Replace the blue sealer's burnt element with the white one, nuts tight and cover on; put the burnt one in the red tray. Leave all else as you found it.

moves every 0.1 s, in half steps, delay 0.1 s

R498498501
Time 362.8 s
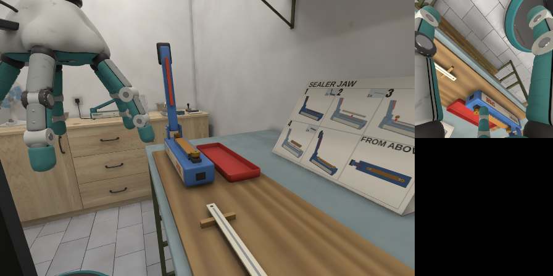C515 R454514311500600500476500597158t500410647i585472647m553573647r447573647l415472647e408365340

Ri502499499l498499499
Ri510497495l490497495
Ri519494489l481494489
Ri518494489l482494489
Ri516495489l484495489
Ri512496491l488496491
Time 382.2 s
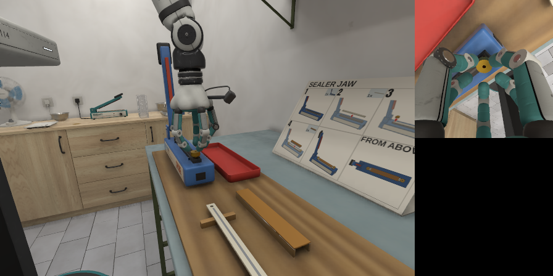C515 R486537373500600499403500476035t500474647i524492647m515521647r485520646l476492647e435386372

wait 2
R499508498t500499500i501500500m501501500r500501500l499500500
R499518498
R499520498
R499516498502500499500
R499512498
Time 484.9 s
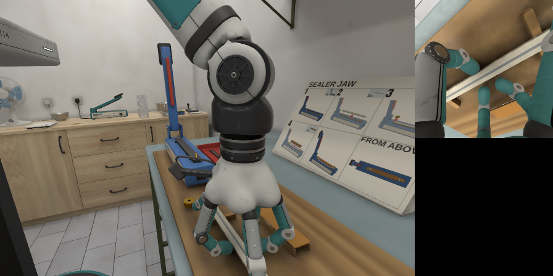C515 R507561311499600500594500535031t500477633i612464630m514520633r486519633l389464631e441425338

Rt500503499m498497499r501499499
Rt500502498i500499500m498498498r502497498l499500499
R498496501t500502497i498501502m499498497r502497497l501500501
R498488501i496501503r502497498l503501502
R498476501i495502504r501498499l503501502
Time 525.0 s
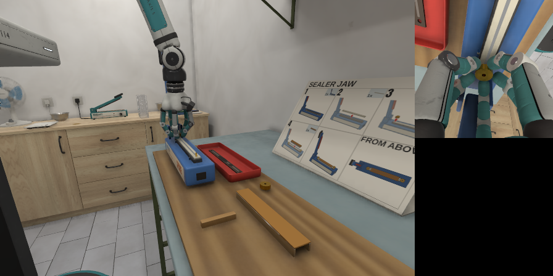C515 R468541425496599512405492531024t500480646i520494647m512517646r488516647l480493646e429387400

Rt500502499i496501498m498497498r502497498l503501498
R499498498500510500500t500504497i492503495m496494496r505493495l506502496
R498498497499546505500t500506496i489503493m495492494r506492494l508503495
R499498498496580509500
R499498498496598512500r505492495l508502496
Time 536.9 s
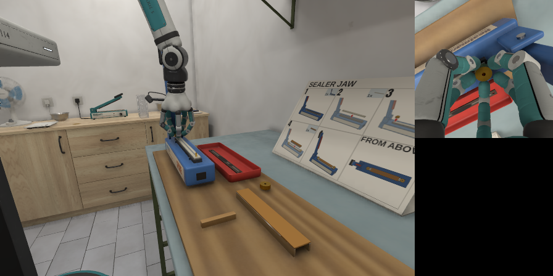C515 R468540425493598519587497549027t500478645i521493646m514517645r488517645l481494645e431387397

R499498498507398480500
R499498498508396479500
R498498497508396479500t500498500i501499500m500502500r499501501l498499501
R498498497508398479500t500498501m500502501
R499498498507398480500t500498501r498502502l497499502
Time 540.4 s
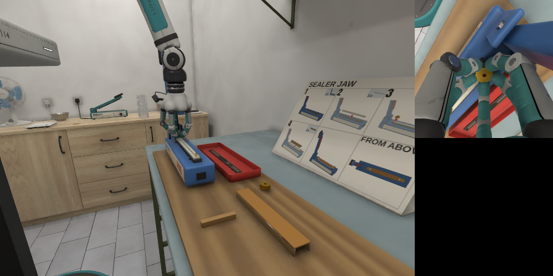C515 R468541425495599512600505502019t500482646i517493646m511515646r490515645l483494645e430387400

R498494497508506505500m500501500l500499500
R500492496515496505500t500499500m500501500l500499500
R500492496515464498500t500499500i501500500m500501500r499500500l500500499
R498496497511426487500t500498500i502499500m501501500r499501500l498500499
R499498498508404481500t500497500i503499500m503503499r498502500l497500499
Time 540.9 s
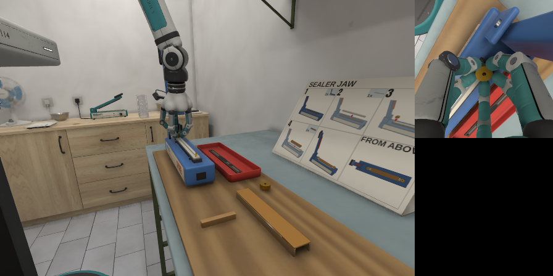C515 R468540425493598519599505514024t500480646i519493646m512517647r489516645l482493646e431387398

R499498498507398480500
R499498498508396479500t500498500m502502500r499502500
R499498498508396479500t500498500i502500500l498499501
R498498497507396480500m502501501r499501501
R499498498507398480500t500498501i502500501r499501501l498499502
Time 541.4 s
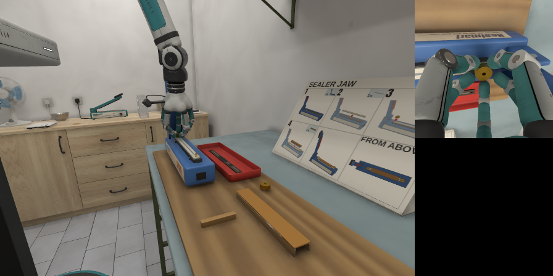C515 R468540425493598519545486588030t500477646i522492646m514519646r487519645l479493645e431387397

R499498498508398479500r498501501l498500501
R499498498508398479500
R498498497507396480500i501500500m500501500l499500500
R496498498507396480500
R499498498508398479500
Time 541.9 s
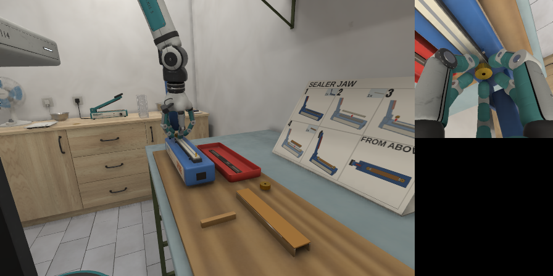C515 R468540425493598519452480585033t500475647i523492647m514520646r485519646l477493646e431387397

R499498498508398479500r500503501
R498500497505406481500
R496502498497444488500r500501500
R497504499491482493500t500502500i498501500m499498500r501498500l502500500
R498502501491498496500t500505500i496501500m497496500r503496500l504501500
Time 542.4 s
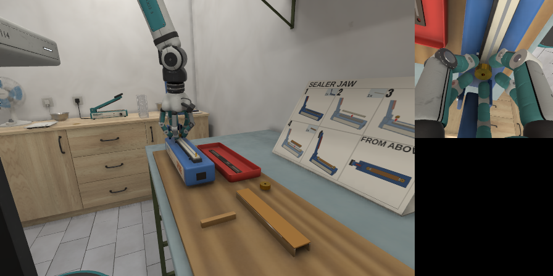C515 R468541425494598517405489531034t500475647i524492646m515520646r485520646l476492646e430387398

R498502501493500497500t500505500
Rt500505500i496501501m497496500r503496500l504502500
Rt500504500i497501501m497496500r503496500l505502500
Rt500501499i501500500m500499499r501499499l501500499
Rt500505497i496501497m497495497r504495497l505502497
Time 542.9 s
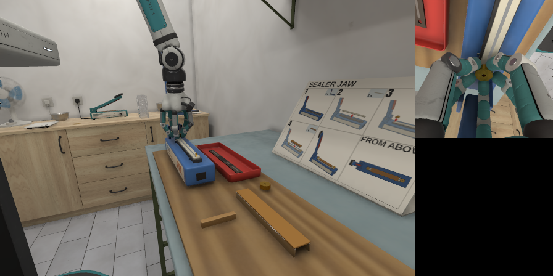C515 R468541425496599513405492531023t500481647i518494647m511516647r489516647l481494647e430387400

R499500498498510501500t500509495i490503494m493491493r507490493l510503494
R498500497499544505500t500511494i487504493m491488492r509488492l513504493
R498498497496580509500
R498498497496598512500
R496498498497604514500r507489493l510502495
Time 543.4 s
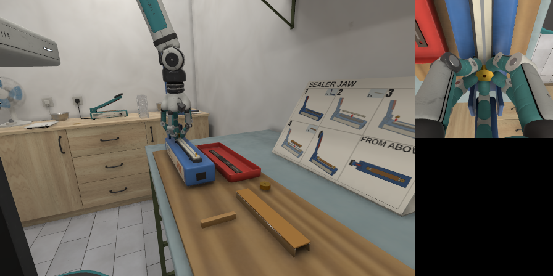C515 R468542426497599512425490565021t500481646i519494646m512515646r491514645l485496644e430387400

R491498493495606515500r504491495l505501498
R487500489494608517500r501491495l505501497
R485500490494608517500i477506490
R491498496495608515500t500507496m495488493
R493498500495606515500i480506490m499488494
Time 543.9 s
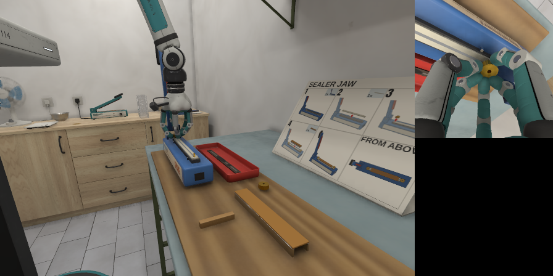C515 R468541425497599512502488599012t500484645i526492648m505516644r494508642l491495641e430387400

R494498501497606514500m501489495l503503498
R493498504497606514500
R495496508497606514500
R498496508497604514500
R500496507496604512500i482505491m503490497
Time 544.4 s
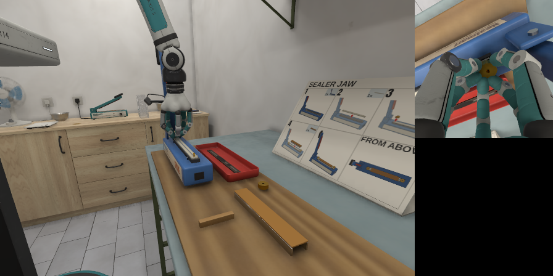C515 R467542424495599511589499545012t500482646i525492648m504514644r493507641l491494642e430387400

R501496509497590511500t500506497i489503495m500495498r502498498l502502498
R502496508501550506500t500501500i498501500m500499500r501500500l500501500
R503494505505516504500t500499500i501500500m500501500r500501500l499500500
R504490502511502503500m501501500r500501500
R503490501514484501500t500500499r500501500l499500500
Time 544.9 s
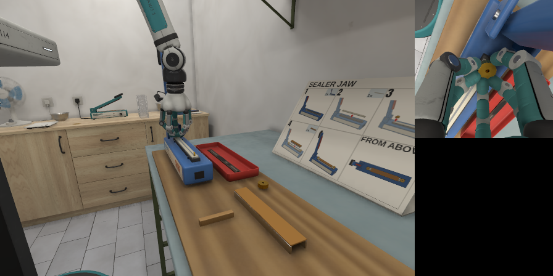C515 R467542425494599513600507496014t500480647i526492649m504515644r492507642l490494642e430388400

R502492499514444492500t500501499i502499500m502500500
R502494499511410484500t500498499i504498500m503502500r499503500l498500499
R501496497509398480500t500498499i503499500r498504500
R499498498507398480500i501500500
R498500497507398480500t500498500i497501499m504502501r496506502l494499502
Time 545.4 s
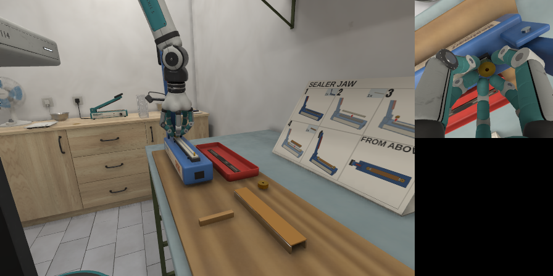C515 R468540425493598519582495558021t500477646i529491648m507518644r491511642l487493642e431387397

R498498497508398479500i496501499m506502502r496507504l492499504
R498498497508398479500
R497498499507396480500m505501502r498504502
R497500499507396480500m504501502
R499500498508398479500
